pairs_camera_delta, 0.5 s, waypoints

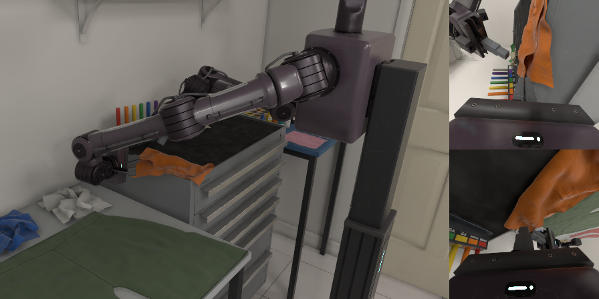R -205 -29 1343, -55 83 4, 42 33 -85, 0. L -284 30 1298, 37 -14 92, -14 97 20, 2. Base. Camera 1545, 7 -92 -39

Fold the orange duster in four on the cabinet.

R: position x=-36 y=+30 z=+19 rotation rx=+4.1 ry=-6.2 rz=-2.9 | L: position x=+0 y=+0 z=-1 rotation rx=+0.1 ry=+0.0 rz=+0.0 grip=-2 | base forward=+0 left=+0 turn_left=+0.0
